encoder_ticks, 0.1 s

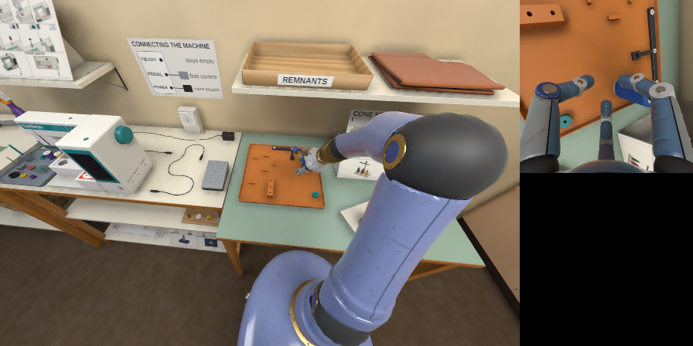R joints 10 15 6 121 43 24 -3, 544 35 905, 44 27 -85, 74 -65 18, 40, tips 0 -28 147, 24 14 146, -24 14 146. Torso joints 449. Base. Camera 16 159 1469, 64 7 -77, 11 -99 0
2165,2217,2115,3423,2538,2326,2017,40,0,-28,147,24,14,146,-24,14,146,449,0,0,2048

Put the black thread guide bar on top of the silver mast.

2028,2283,2051,3334,2358,2336,2171,40,0,-28,147,24,14,146,-25,14,146,449,0,0,2048
